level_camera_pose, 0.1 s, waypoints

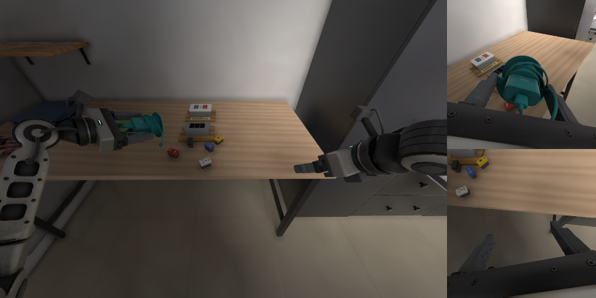R 242 303 279, -20 79 58, 94 0 33, 94. L -243 263 398, 65 34 68, 59 34 -73, 78. Base. Head 6 42. Camera 625, 0 67 74, 100 0 0
R560576320480579558594500533094 L439566349565534568559534427078 B500500500 E500500

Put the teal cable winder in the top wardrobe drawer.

R561576320480579558594500533094 L440566350565534568559534427068 B472499530 E499500
